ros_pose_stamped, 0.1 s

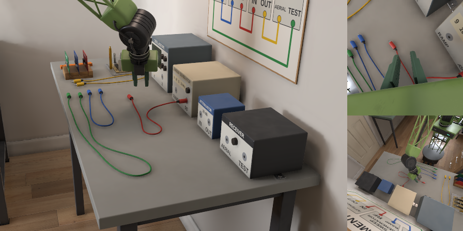R 995 255 872, 0 49 -87, 100 0 0, 26. Base. Camera 1085 -1071 1344, 1 92 -40, 100 -1 2
pose: {position: {x: 0.9950, y: 0.2554, z: 0.8717}, orientation: {x: -0.684, y: -0.684, z: -0.179, w: 0.178}}
gripper: {position: 0.0256}
base: {forward: 0.0000, left: 0.0000, turn_left: 0.000}

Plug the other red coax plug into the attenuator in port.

pose: {position: {x: 0.9820, y: 0.2741, z: 0.8657}, orientation: {x: -0.625, y: -0.739, z: -0.164, w: 0.193}}
base: {forward: -0.0001, left: -0.0001, turn_left: 0.000}
